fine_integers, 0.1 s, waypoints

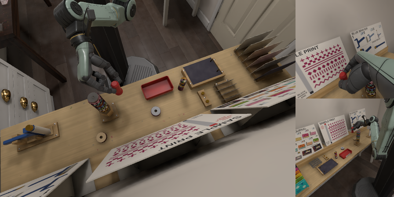R 174 -459 279, 76 -14 -64, -18 -98 0, 10, tips 20 36 149, 21 75 150, 8 55 76, -13 51 67. Base. Camera 359 -653 740, -12 34 -93, 97 22 -4
17411,-45903,27950,27637,-2542,12977,1021,1963,3565,14864,2074,7537,15003,835,5455,7579,-1344,5145,6686,0,0,0

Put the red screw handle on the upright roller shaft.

10967,-48630,28985,27968,-1706,13083,0,2157,5450,14279,2338,5749,14428,829,5373,7630,-1342,5149,6678,40,4,2
